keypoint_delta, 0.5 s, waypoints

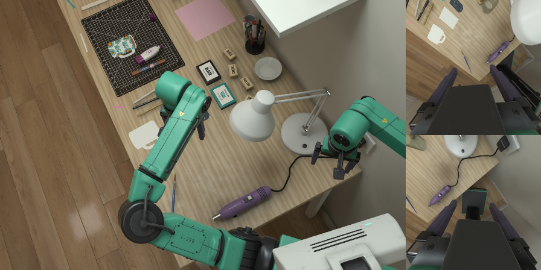R 248 1104 396, 0 100 0, 95 0 -31, 80. L -145 1030 479, 0 100 -1, 96 0 -29, 80. Camera 1423, -9 91 41, 100 10 0

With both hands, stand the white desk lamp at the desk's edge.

L470614504479500497517500464
